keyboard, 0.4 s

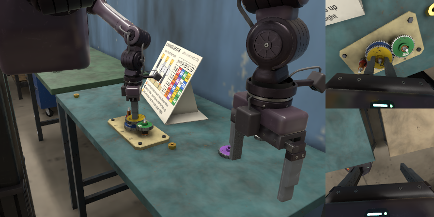R 156 273 401, 0 100 0, 39 0 -92, 110. L -103 432 1003, 1 100 0, -1 0 -100, 24. Base. Camera 1362, 0 38 93, 100 0 0

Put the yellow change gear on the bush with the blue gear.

L> f1 z13
